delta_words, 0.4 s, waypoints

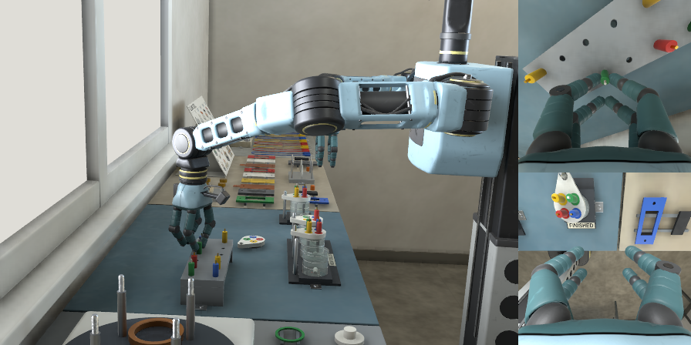R 208 341 1718, 0 100 0, 2 0 100, 55, tips 18 -35 131, 19 35 131, -19 36 131, -19 -35 131. L -131 434 1226, 0 100 0, -53 0 -85, 7, tips 19 12 131, 19 -11 131, -19 -7 129, -19 8 129. Base. Camera 1313, 1 22 98, 100 -3 0

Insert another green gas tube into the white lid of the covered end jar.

R right 0 open 1i500500500m500500500r500500500 L right 3 up 67 away 2 close 7t500494498i500508497m500502500r500497499 B500500500
